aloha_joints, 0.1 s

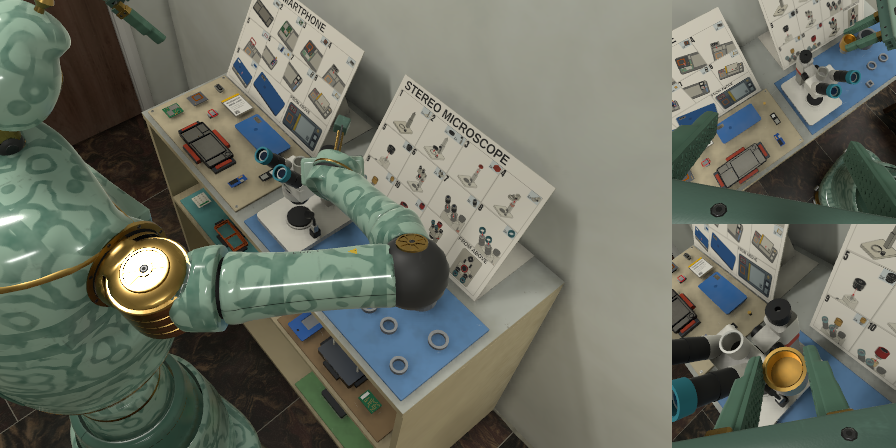R joints 103 54 -118 119 53 -35 -119, 517 -151 255, 57 47 -67, 65 -76 1, 34. L joints 93 54 -51 118 130 -106 -143, 453 175 496, 40 -46 -80, -85 -50 -14, 110. Torso joints 367. Base. Camera -123 -657 1139, 48 37 -80, 61 -79 0
[1.621, 0.936, -0.881, 2.054, 2.262, -1.857, -2.493, 1.00, 1.804, 0.946, -2.053, 2.081, 0.929, -0.616, -2.078, 0.31, 0.367, 0.000, 0.000, 0.000]

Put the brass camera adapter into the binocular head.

[1.621, 0.937, -0.881, 2.054, 2.263, -1.856, -2.494, 1.00, 1.835, 0.822, -2.039, 2.051, 0.990, -0.610, -2.093, 0.00, 0.367, 0.000, 0.000, 0.000]
